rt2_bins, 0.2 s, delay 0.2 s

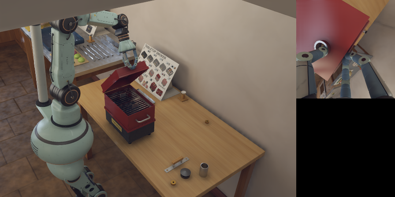R 364 -60 478, -1 -49 -87, 0 -87 49, 25, tips 0 -51 147, 6 2 146, -4 2 146. Base. Camera -435 -1283 1301, 49 65 -58, 81 -59 2

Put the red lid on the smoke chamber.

0 128 129 120 131 127 127 183 128 128 128 128 128 128 128 128 128 128 128 128
